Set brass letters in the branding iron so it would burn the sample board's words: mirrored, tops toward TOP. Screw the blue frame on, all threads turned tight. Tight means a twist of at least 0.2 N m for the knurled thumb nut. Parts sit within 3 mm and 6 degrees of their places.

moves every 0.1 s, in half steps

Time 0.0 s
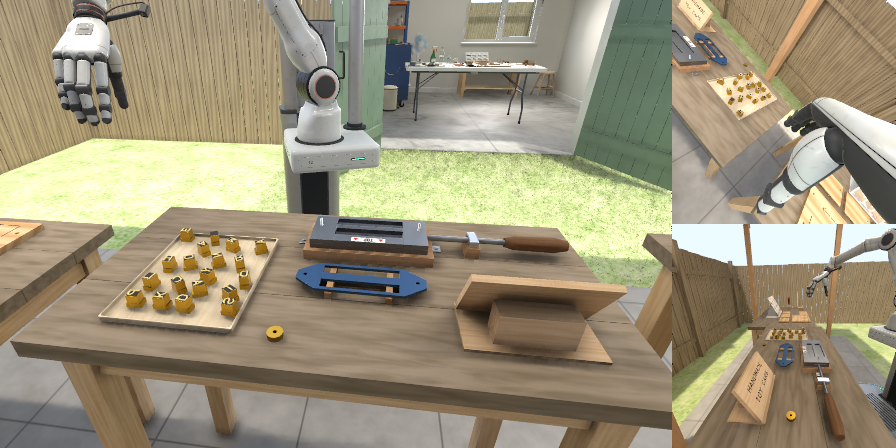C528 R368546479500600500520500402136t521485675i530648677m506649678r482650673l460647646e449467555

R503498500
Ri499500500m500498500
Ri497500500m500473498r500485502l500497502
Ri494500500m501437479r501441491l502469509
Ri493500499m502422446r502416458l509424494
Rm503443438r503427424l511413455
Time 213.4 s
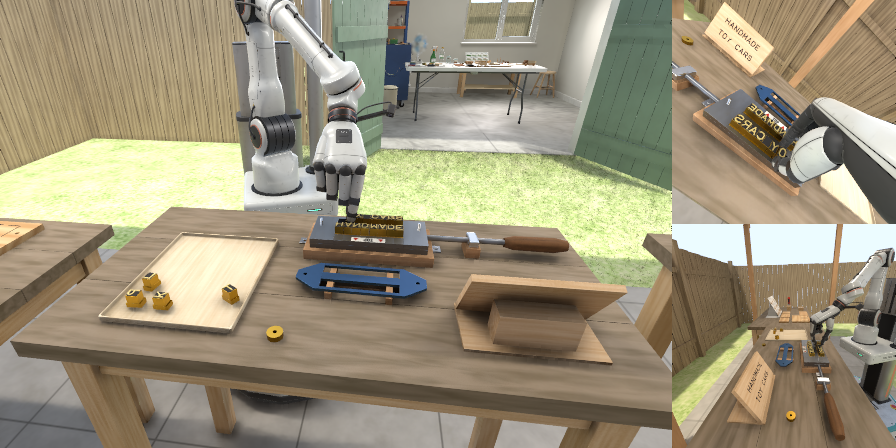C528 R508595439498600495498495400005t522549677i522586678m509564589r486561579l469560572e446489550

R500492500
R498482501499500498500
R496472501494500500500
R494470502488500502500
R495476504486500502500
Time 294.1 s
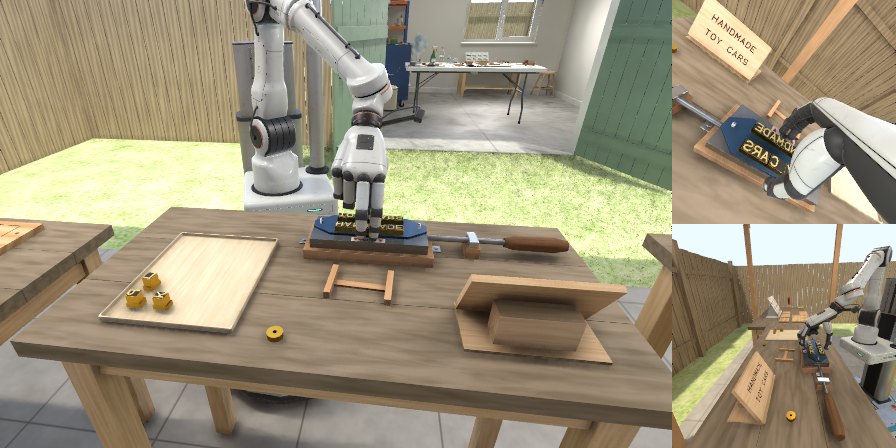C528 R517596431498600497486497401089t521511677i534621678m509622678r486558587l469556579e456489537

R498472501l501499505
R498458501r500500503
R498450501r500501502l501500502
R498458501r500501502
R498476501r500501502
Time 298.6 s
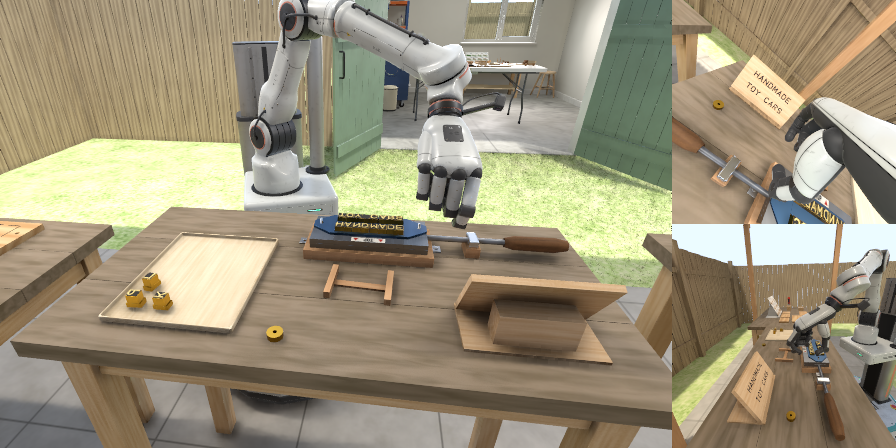C528 R557587412498600498495498400029t523530659i524598656m508562605r486557593l470556585e479498516

R553500473499494498500t501505495i500498500
R553498473
R552498475499496496500t500501499
R552500475499496496500
R552500475499496498500
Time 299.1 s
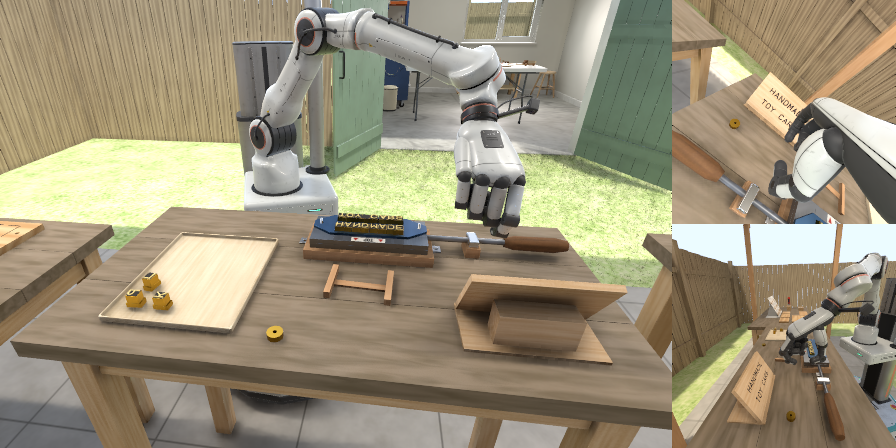C528 R572587404499600498499498400024t523535654i524598657m508562605r486557593l470556585e490506508

R553500473499496498500t500502500
R553500473499496498500
R553500473497496497500
R553500476497496497500
R552498475499496498500
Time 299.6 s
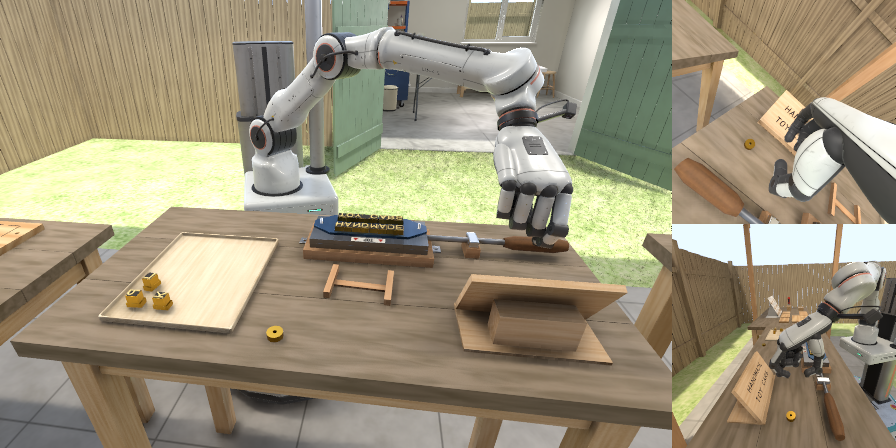C528 R587588397499600498503498400022t523536655i524598657m508562605r486557593l470556585e501519500

R553498473499496498500
R548500476500496497500
R539500481500496497500
R527498485
R516498492
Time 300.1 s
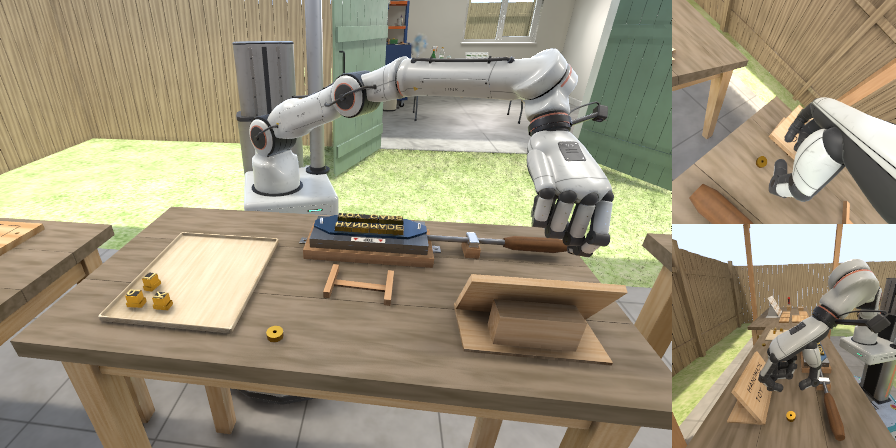C528 R598589391499600498506498400022t523537655i524598657m508562605r486557593l470556585e512540492

hold
R500498500
R498506501
R498518501
R498528501
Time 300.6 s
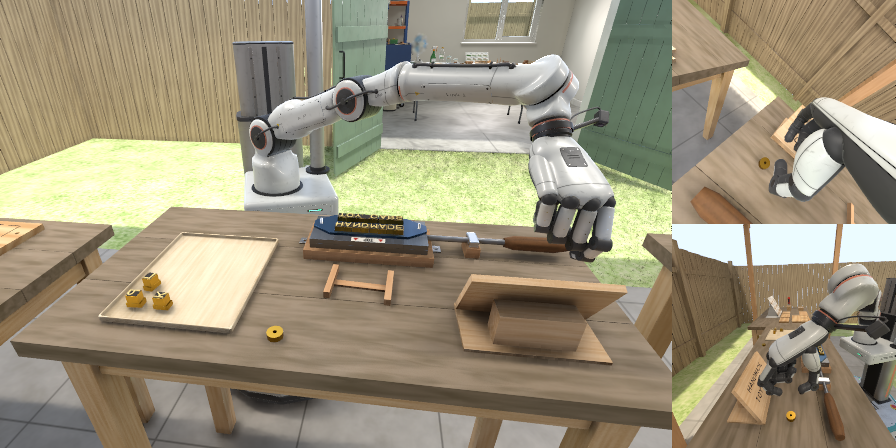C528 R599592391500600498506498400022t523537655i524598657m508562605r486557593l470556585e513542491

R497532503
R497534503
R496534501
R497534500
R498534501
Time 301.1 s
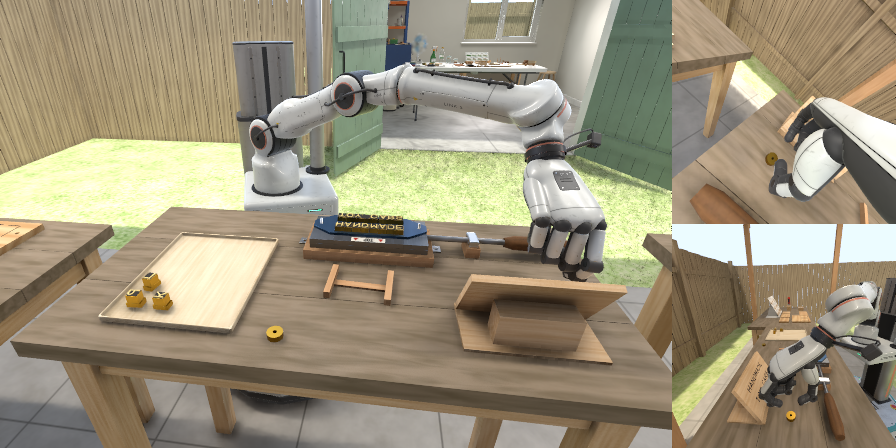C528 R599602391500600498506498400022t523537655i524598657m508562605r486557593l470556585e512540492

R498526501
R497516503
R497506503
hold
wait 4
R497496503
